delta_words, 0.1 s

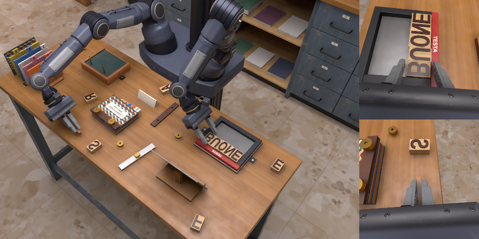R -408 1109 870, 53 74 -42, -62 0 -79, 9. L 118 1097 824, 51 74 -44, -65 0 -76, 55. Base. Camera 1143, 0 77 64, 100 0 0

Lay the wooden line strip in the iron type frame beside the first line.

R right 21 up 38 away 8 tipaway 0 close 9 L left 1 up 16 near 2 tipaway 0 B500500500
